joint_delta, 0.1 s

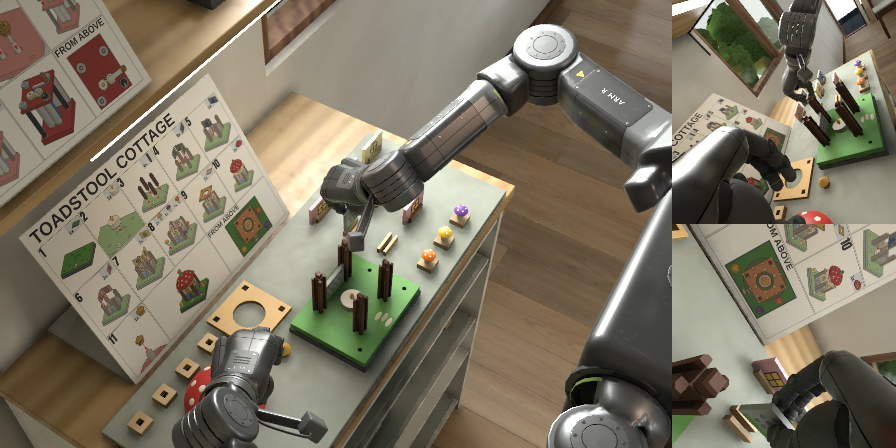R joints 94 26 -105 99 46 -85 68, 537 -140 936, 2 -43 -90, 100 6 0, 2, tips 15 38 124, 24 55 126, 6 55 126, -10 40 60, -21 39 54. L joints 84 78 -80 109 127 -49 -48, 428 253 1042, 13 -28 -95, -40 86 -31, 30, tips 14 -24 124, 24 -69 125, 6 -69 125, -10 -40 66, -21 -39 59. Torso joints 310. Base. Camera 41 686 2014, 35 -55 -76, -84 -54 0

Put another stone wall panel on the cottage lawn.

R526521504532507544435498t501508498i499495498m500497498r500501499l500501499 L498500499499500502498499t500500500i500501500m500500500r500500500l501500499 T502 B500500500
